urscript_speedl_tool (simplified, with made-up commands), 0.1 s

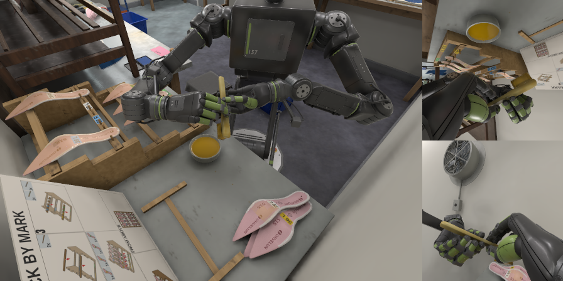R 24 355 420, 83 52 19, 54 -70 -46, 3, tips 13 38 124, 21 55 125, 4 58 127, -10 40 66, -22 39 60. L 30 349 450, -81 -42 -41, 56 -77 -31, 5, tips 15 -37 124, 21 -55 126, 4 -59 125, -13 -55 120, -28 -65 110. Base. Camera 1387, -1 75 67, 100 1 0

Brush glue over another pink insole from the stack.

right: speedl(in_tool([0.000, 0.000, 0.000, 0.00, 0.00, 0.00]), a=5)
right: rq_move(255)
right: set_thumb([0.000, 0.000, 0.000])
right: set_index([0.000, 0.000, 0.000])
right: set_middle([0.000, 0.000, 0.000])
right: set_ring([0.000, 0.000, 0.000])
right: set_little([0.000, 0.000, 0.000])
left: speedl(in_tool([0.000, 0.000, 0.000, 0.00, 0.00, 0.00]), a=5)
left: rq_move(254)
left: set_thumb([0.000, 0.000, 0.000])
left: set_index([0.000, 0.000, 0.000])
left: set_middle([0.000, 0.000, 0.000])
left: set_ring([0.000, 0.000, 0.000])
left: set_little([0.000, 0.000, 0.000])
set_base([0.000, 0.000, 0.00])
